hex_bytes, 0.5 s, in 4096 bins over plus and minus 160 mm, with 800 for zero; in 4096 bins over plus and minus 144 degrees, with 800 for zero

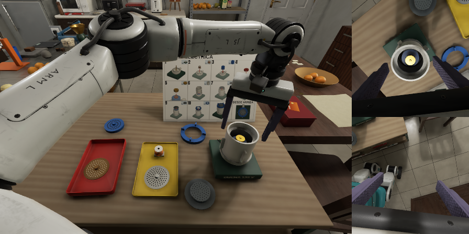R 391 105 -24, 0 100 0, 89 0 -45, 128. L 204 350 345, 0 100 0, -90 0 43, 107. Base. Head 27 41. Camera 509, 0 66 76, 100 0 0

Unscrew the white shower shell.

8008008008008008000007FD8008C28008008007AE800800800800800
